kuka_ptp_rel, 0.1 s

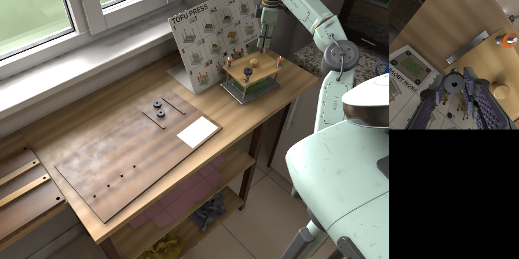R joints 47 120 -94 52 -64 105 125, 813 -194 160, 0 0 -100, -88 47 0, 29. Torso joints 587. Base. Camera -40 484 864, 59 -27 -76, -41 -91 1

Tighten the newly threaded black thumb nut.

PTP_REL {A1 -0.28, A2 0.09, A3 -0.47, A4 -0.46, A5 0.25, A6 0.13, A7 3.39}
GRIP(39.4)
